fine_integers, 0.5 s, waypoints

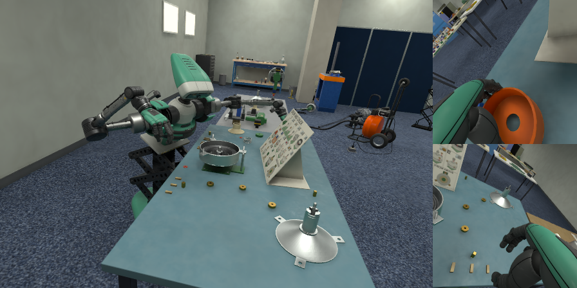R 402 -425 208, 16 9 -98, 99 0 16, 44, tips 15 17 125, 24 76 125, 6 77 125, -10 40 66, -21 39 60. L 607 497 51, -1 0 -100, -99 11 1, 96, tips 17 24 116, 21 -110 121, 4 -110 124, -13 -107 121, -28 -104 103. Base. Camera 1116 -1122 598, -51 78 -37, 82 57 8
40214,-42521,20776,21652,21905,2660,4414,1523,1725,12450,2380,7621,12531,590,7657,12530,-984,4034,6573,-2090,3931,5952,60667,49688,5051,20918,-23362,-81,9600,1671,2426,11607,2093,-11008,12105,403,-11048,12374,-1257,-10732,12092,-2804,-10370,10261,0,0,0

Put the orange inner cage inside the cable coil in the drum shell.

40219,-42629,20859,21649,21904,2672,4388,1482,1694,12367,2440,7648,12514,587,7661,12526,-986,4032,6577,-2142,3940,5893,60667,49688,16051,20921,-23374,-81,9600,1284,1824,11811,2085,-10300,12398,411,-10007,12570,-1177,-10425,12205,-2769,-10185,10418,0,-5,-1
